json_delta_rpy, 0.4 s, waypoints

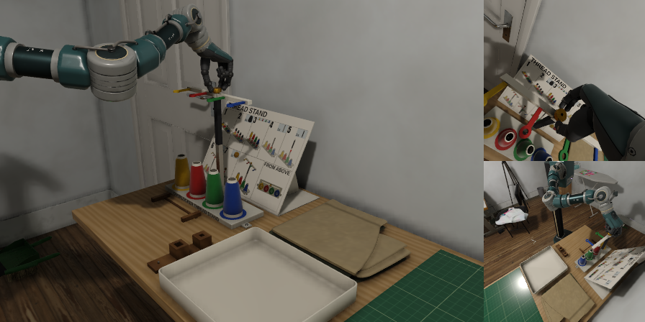R 628 -484 1149, 2 -1 -100, 93 -35 2, 27, tips 16 27 123, 23 68 125, 6 70 125, -10 40 65, -21 39 59. Base. Camera -473 -1095 1384, 84 41 -35, 43 -90 -2

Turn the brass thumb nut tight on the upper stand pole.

{"arm": {"position": {"x": 0.0, "y": -2.4, "z": -1.1}, "rotation": {"roll": -0.5, "pitch": 0.6, "yaw": 42.5}, "thumb": {"thumb_x": -0.7, "thumb_y": 0.7, "thumb_z": 0.7}, "index": {"index_x": 0.2, "index_y": -0.8, "index_z": 0.0}, "middle": {"middle_x": 0.0, "middle_y": -1.9, "middle_z": 0.5}, "ring": {"ring_x": 0.0, "ring_y": 0.0, "ring_z": 0.3}, "little": {"little_x": 0.2, "little_y": 0.5, "little_z": 0.1}}, "base": {"forward": 0.0, "left": -0.1, "turn_left": 0.0}}
